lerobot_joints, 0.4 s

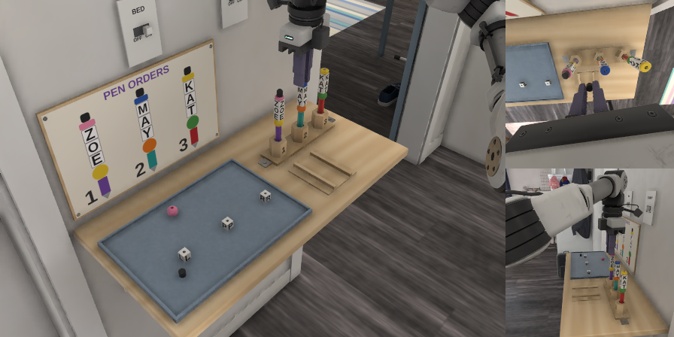R joints 58 106 -72 108 -69 102 -132, 679 -5 188, -1 1 -100, 12 -99 -1, 12. Torso joints 558. Camera 170 684 670, 52 -56 -65, -73 -68 -1
{"j1.pos": 57.8, "j2.pos": 105.7, "j3.pos": -71.8, "j4.pos": 107.8, "j5.pos": -68.5, "j6.pos": 101.8, "j7.pos": -132.0, "grip.pos": 11, "t1.pos": 557.8}

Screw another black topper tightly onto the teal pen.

{"j1.pos": 59.3, "j2.pos": 105.7, "j3.pos": -72.6, "j4.pos": 103.5, "j5.pos": -70.3, "j6.pos": 102.6, "j7.pos": -148.3, "grip.pos": 8, "t1.pos": 557.9}
